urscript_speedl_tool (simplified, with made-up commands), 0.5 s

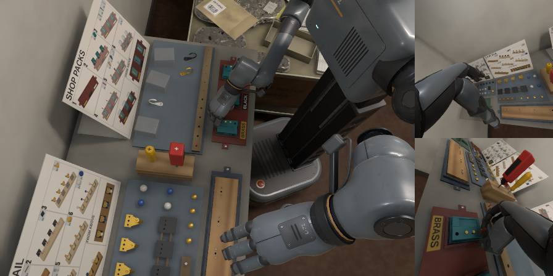R 104 1065 482, -5 100 -4, -66 -6 -75, 0, tips 17 36 107, 24 53 109, 6 43 68, -13 41 60. L 120 540 43, 0 100 0, 94 0 34, 96, tips 17 13 122, 29 -106 123, 6 -107 125, -18 -107 121. Base. Camera 1097, 5 93 36, 100 -6 0

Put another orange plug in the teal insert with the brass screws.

right: speedl(in_tool([0.000, -0.001, 0.018, 0.00, 0.00, 0.00]), a=5)
right: rq_move(255)
right: set_thumb([0.000, 0.000, 0.000])
right: set_index([0.000, 0.000, 0.000])
right: set_middle([0.000, 0.000, 0.000])
right: set_ring([0.000, 0.000, 0.000])
left: speedl(in_tool([0.000, 0.000, 0.000, 0.00, 0.00, 0.00]), a=5)
left: rq_move(0)
left: set_thumb([0.000, 0.000, 0.000])
left: set_index([0.000, 0.000, 0.000])
left: set_middle([0.000, 0.000, 0.000])
left: set_ring([0.000, 0.000, 0.000])
set_base([0.000, 0.000, 0.000])
